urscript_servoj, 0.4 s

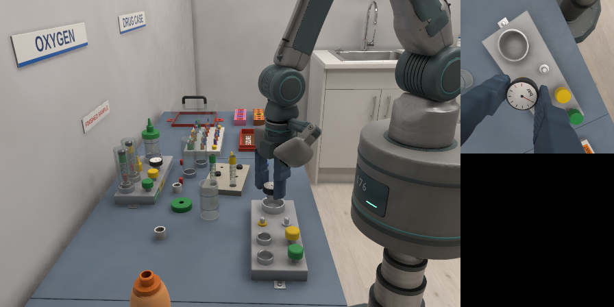R joints -8 28 128 0 23 -18, 440 56 126, 0 0 -100, -43 90 0, 40. Torso joints 239. Base. Camera 722 763 549, -22 -89 -40, -97 24 -2
servoj([-0.1350, 0.4926, 2.2406, 0.0021, 0.4084, -0.3105])
rq_move(142)
set_torso([0.239])
set_base([0.000, 0.000, 0.0000])

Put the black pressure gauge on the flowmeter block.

servoj([-0.1856, 0.5536, 2.3353, 0.0058, 0.2533, -0.2890])
rq_move(163)
set_base([0.000, 0.000, 0.0003])
